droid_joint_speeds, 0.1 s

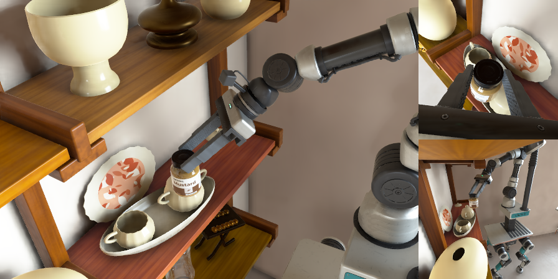R joints -6 -17 13 130 43 24 131, 436 222 1264, 62 45 -65, 59 -81 0, 53. Torso joints 257. Camera 12 817 1826, 42 -70 -58, -87 -48 -6

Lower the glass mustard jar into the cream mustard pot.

[-0.20, 0.65, 0.03, -0.41, 0.22, -0.20, -0.49, 0.63, 0.000]
